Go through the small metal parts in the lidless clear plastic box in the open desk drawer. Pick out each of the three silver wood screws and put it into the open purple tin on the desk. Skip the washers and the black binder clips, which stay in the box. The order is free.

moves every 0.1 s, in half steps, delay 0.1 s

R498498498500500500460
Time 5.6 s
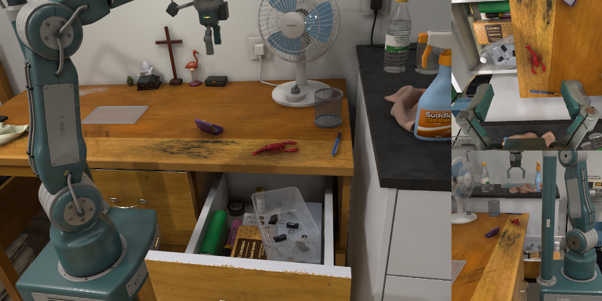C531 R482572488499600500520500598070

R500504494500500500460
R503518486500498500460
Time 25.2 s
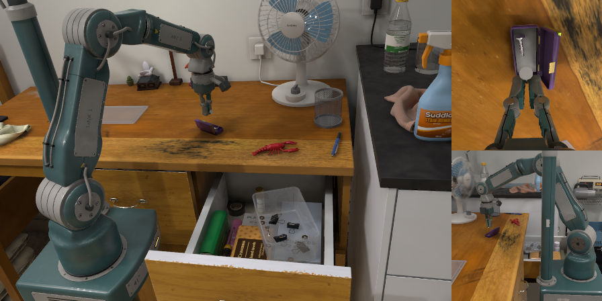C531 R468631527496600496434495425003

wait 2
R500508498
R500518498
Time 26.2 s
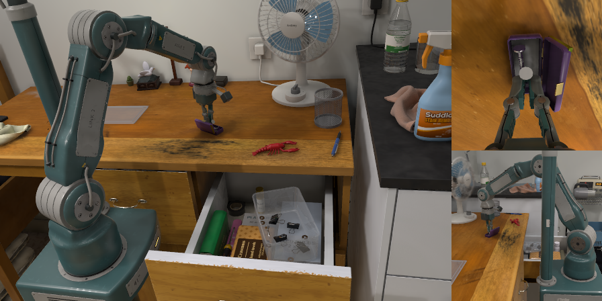C531 R468639527496600496434495425003

R498498498500500498508
hold
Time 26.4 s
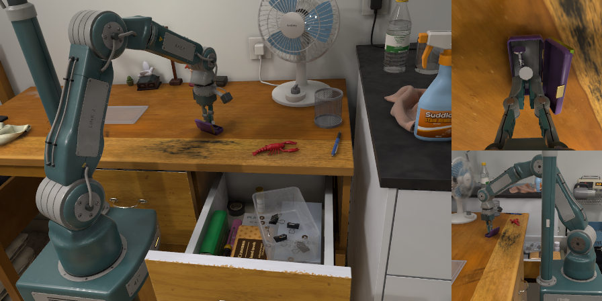C531 R468640527497600496434495425004

hold
hold
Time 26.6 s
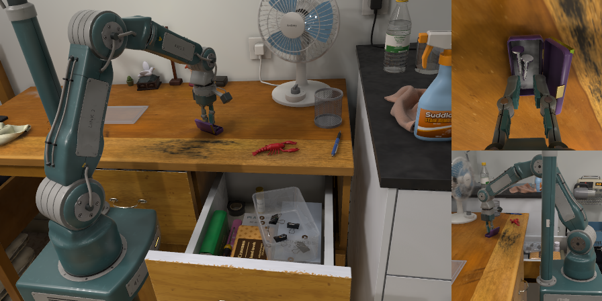C531 R468640527497600496434495425014

hold
hold
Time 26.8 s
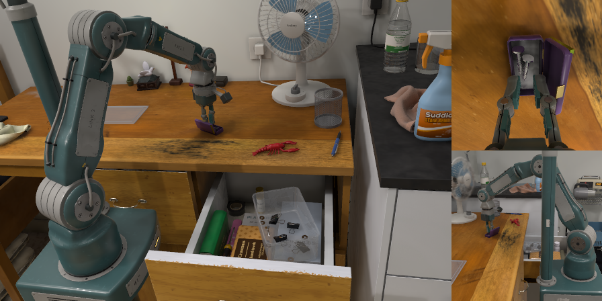C531 R468640527497600496434495425014

hold
R500482498
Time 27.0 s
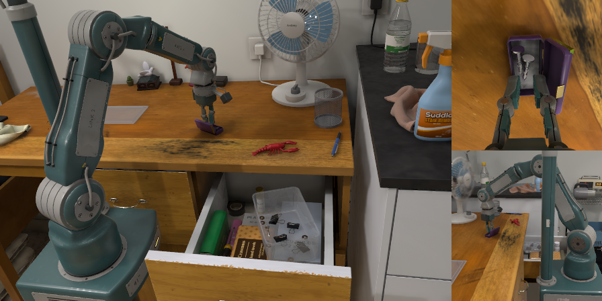C531 R468640527497600496434495425014

R502464494500502500500
R508442477502510502500
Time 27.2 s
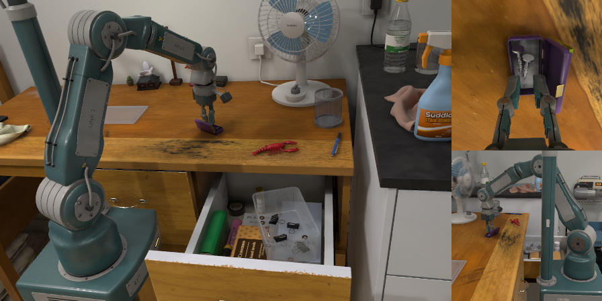C531 R468639527497600496434495425014

R513430455502516502500
R521438431502522500500
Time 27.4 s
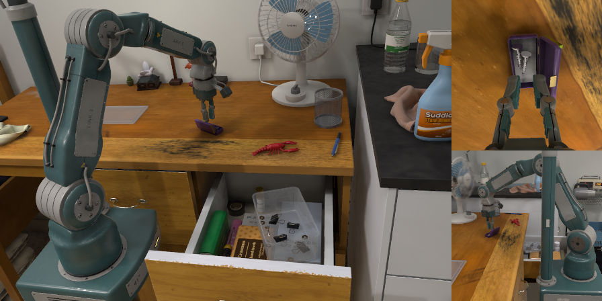C531 R469635526497600496433495426014

R529458414502528500500
R533476404502530502500
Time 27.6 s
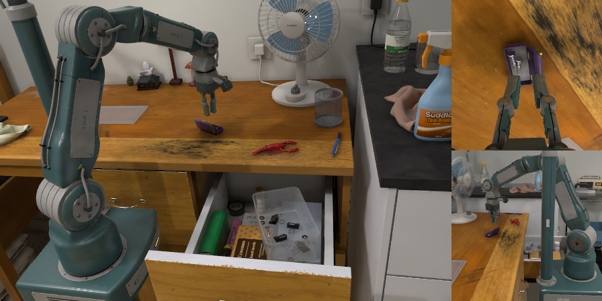C531 R472626518496600498426496433014

R534488402500530502500
R535498404500528502500
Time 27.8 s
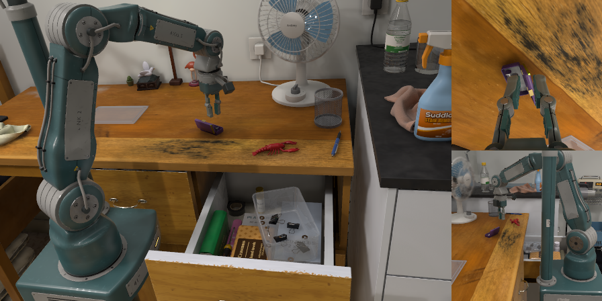C531 R474624510495600499420496440014

R537506403500528502500
R539512403500530502500
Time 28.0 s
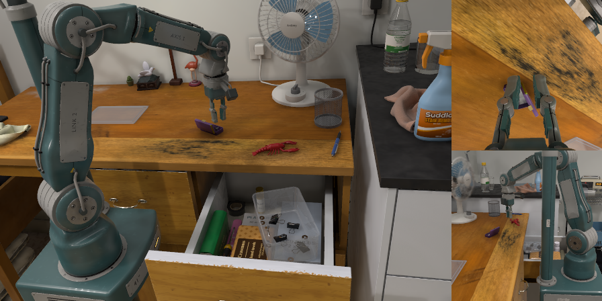C531 R480623497494600500413495451014

R539516407500530502500
R543522409500530502500
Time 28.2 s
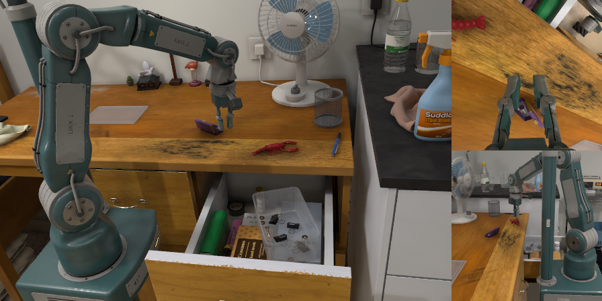C531 R484625486493600501408494462014

R547528411500528502500
R549534415500524502500
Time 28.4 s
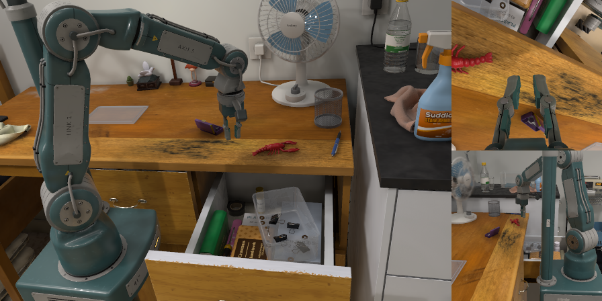C531 R489627476492600503404493473014

R550542424500518502500
R551556434500510500500
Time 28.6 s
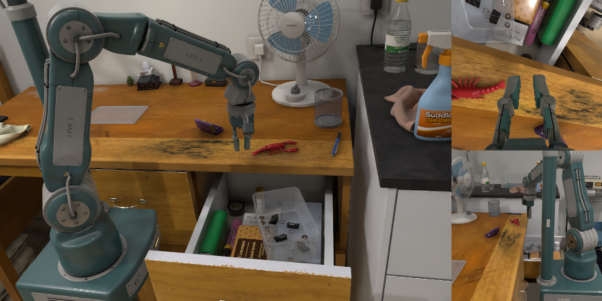C531 R493630469492600503402493480014

R550568448
R543582467
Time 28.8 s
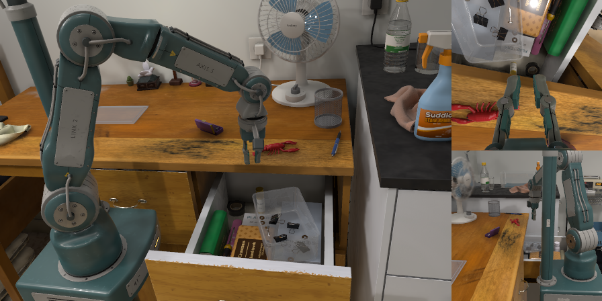C531 R500637459491600504401492486014

R531590484
R516588497
